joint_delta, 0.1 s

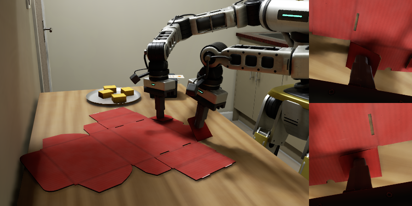R joints 75 32 -88 79 82 -79 37, 507 -149 20, -1 9 -100, 17 -98 -9, 0. L joints 75 22 -85 86 79 -77 73, 477 27 48, 4 -19 -98, 17 -97 19, 0. Torso joints 446. Base. Camera 1010 728 405, -45 -83 -32, -88 48 1

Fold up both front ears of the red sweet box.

R497497499496500503498501 L500443481439491479502500 B500500500
